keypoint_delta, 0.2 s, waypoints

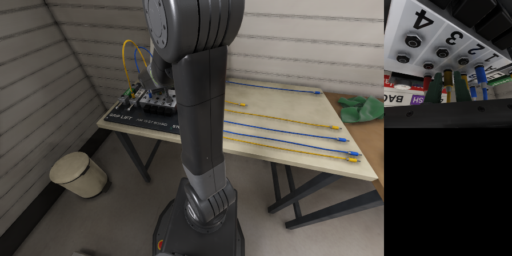R -164 429 639, -29 77 57, -89 0 -46, 19. Base. Head 13 48. Camera 506, 0 74 67, 100 0 0

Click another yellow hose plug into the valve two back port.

R501499498507500503494500497 B500500500
